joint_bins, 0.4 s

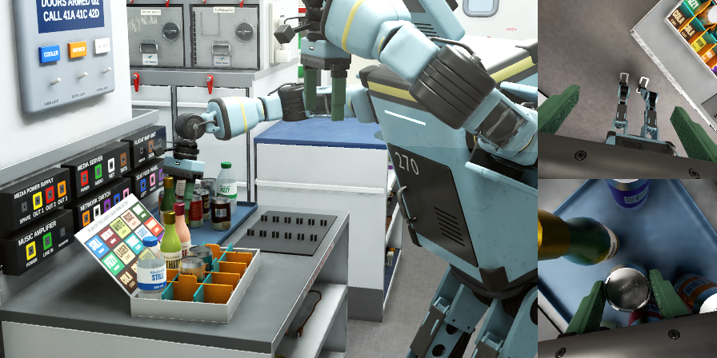R joints 91 72 -78 79 -88 68 -25, 524 -525 87, 22 14 -97, 50 -86 -1, 52. L joints 135 35 -72 101 118 -115 76, 401 163 435, 0 0 -100, 0 -100 0, 110. Torso joints 455. Base. Camera 916 1370 639, -31 -92 -25, -95 32 0

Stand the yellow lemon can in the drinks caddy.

148 132 140 135 128 159 133 110 128 128 128 128 128 128 128 255 128 128 128 128
